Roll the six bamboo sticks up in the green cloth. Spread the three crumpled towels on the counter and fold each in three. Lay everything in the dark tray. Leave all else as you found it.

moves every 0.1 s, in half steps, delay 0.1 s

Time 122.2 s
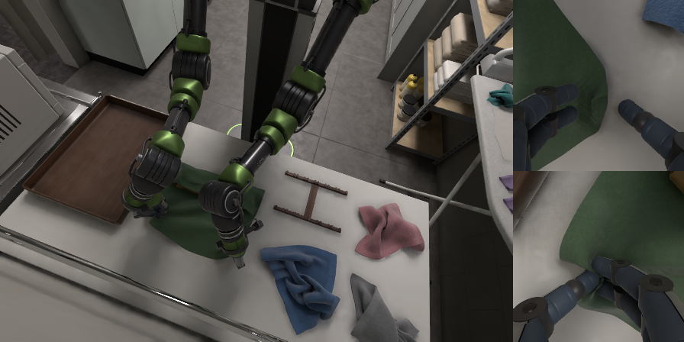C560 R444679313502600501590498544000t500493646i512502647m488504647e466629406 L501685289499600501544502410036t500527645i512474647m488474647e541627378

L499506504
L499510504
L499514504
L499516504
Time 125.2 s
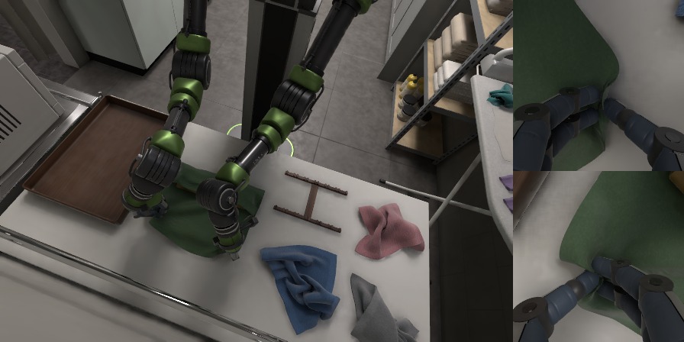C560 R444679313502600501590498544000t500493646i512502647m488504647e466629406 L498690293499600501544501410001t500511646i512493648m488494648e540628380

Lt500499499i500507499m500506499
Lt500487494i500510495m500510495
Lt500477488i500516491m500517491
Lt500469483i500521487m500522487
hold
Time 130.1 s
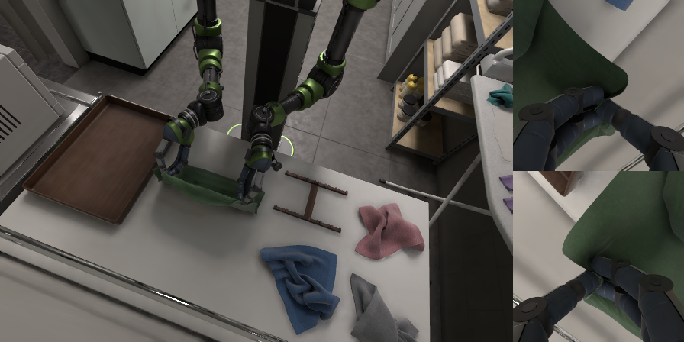C560 R453661340472544415568572515000t500493645i512502648m488504647e471653475 L509661321470544415544428447000t500506644i512496647m488497647e580653437

R511498532473498513500 L511500534471502508500
R510498528474500511500 L510498528473500507500
R508500523480500509500 L508498523481500505500
R508500514485500506500 L504500515485500504500
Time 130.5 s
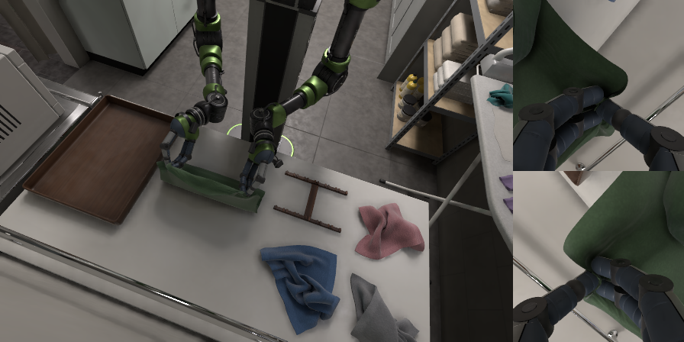C560 R455661344470530409563578505000t500493645i512502648m488504647e470652481 L511661326468530410547422458000t500506644i512496647m488497647e584652441

R504498509 L504500509
hold
hold
hold
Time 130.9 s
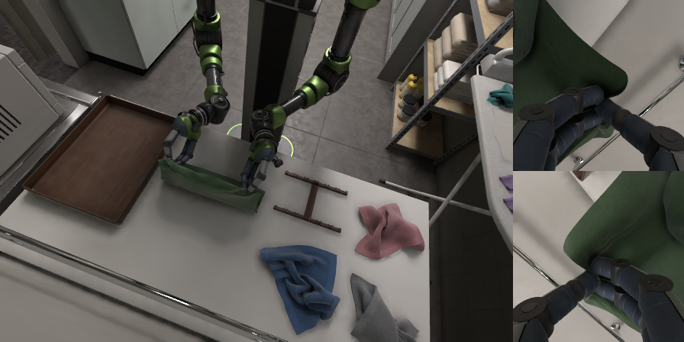C560 R455661345470527409562578503000t500493645i512502648m488504647e470652482 L511661326468527409547421460000t500506644i512496647m488497647e585652441

hold
L501498502
hold
R501500504499500502500 L501500504498500501500
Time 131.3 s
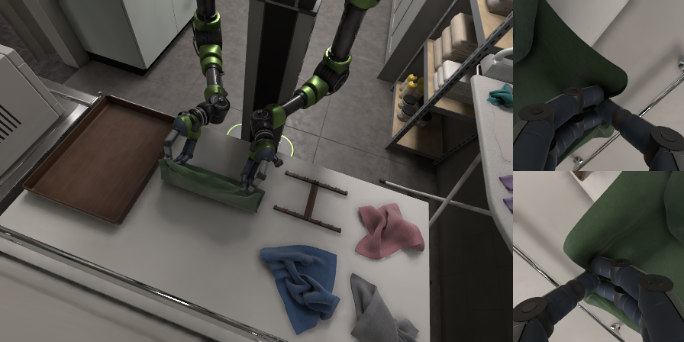C560 R455661345470528409562578503000t500493645i512502648m488504647e470652482 L511661326468527409547421460000t500506644i512496647m488497647e585652441

R502502508497500503500 L502500508496502499500
R504506515493500504500 L506506515492502500500
R508510523489498505500 L508510523488500501500
R512512530487498507500 L510514530486500502500
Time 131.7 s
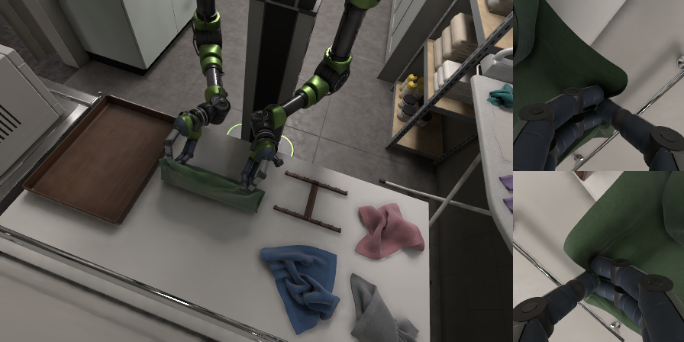C560 R456661347470524408560580501000t500493645i512502648m488504647e469652483 L512662328467523408547420463000t500506644i512496647m488497647e586652442

R515518533488498509500 L510518537486500502500
R515520535489500507500t500526485 L510520537488502501500
R513524534493500506500 L509524535492500500500
R513526534 L511526532495500497500
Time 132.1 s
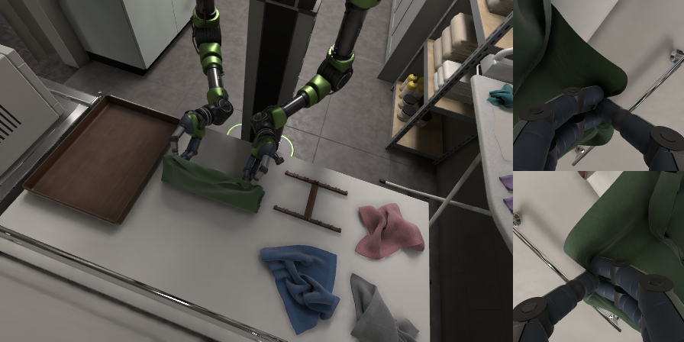C560 R458665352469516406557582496000t500493645i512502648m488504647e468651486 L513665334467516407548418469000t500506644i512496647m488498647e590651444

R511528532503500503500 L511528532499500496500
R512528530509498504500 L510528530504502493500
R511528526514498505500 L508530529510502489500
R508528523518498504500 L509530525511502487500
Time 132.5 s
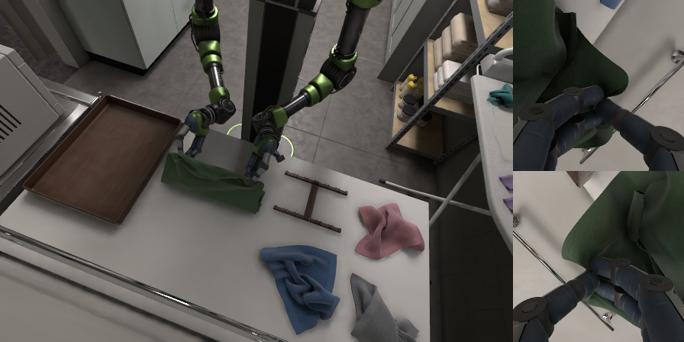C560 R460671358469521407555584501000t500493645i512502648m488504647e466651490 L515671340467521408543416466000t500506644i512496647m488498647e593651445

R507528519518498504500 L508526521512502484500
R506522515516498504500 L504520515511502487500
R505516511513498503500 L503516510508502490500
R502508506 L502510506505502495500
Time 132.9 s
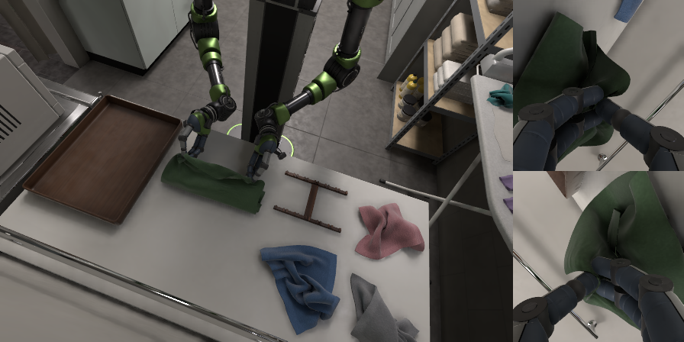C560 R461675360470528409553584508000t500493645i512502648m488504647e465650493 L516675342468528409537416461000t500506644i512496647m488498647e596650446

hold
hold
R501500502
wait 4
R500500500
hold
hold
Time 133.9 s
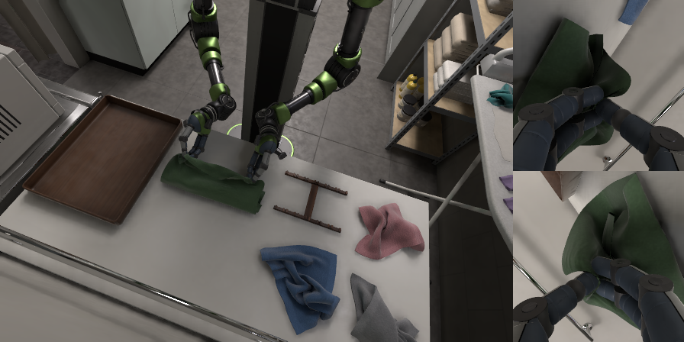C560 R461676361470529409553584510000t500493645i512502648m488504647e465650493 L516676342468529410536416460000t500506644i512496647m488498647e596650447

hold
R501500502502500499500 L503500503
R502500506504500499500 L503502505502498499500
R501504510506500498500 L506504507506500498500
R501506512508500498500 L507506511510500497500
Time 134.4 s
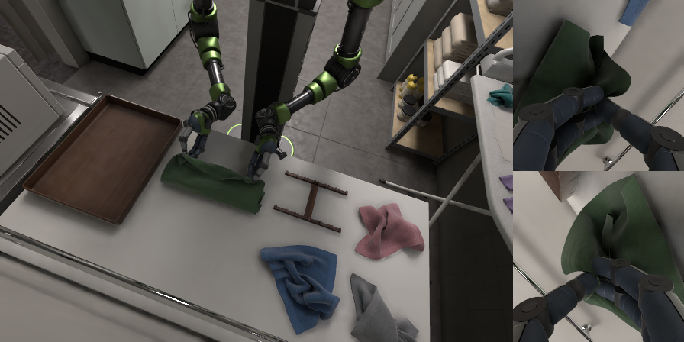C560 R461676361470531410553584511000t500493645i512502648m488504647e465650493 L516676343468530410536416459000t500506644i512496647m488498647e596650447

R500512515512500497500 L509510512513500494500
R500514516515500494500 L510512514515500494500
R501514518517500493500 L510514514517500493500
R503514518517500493500 L508514516517500493500
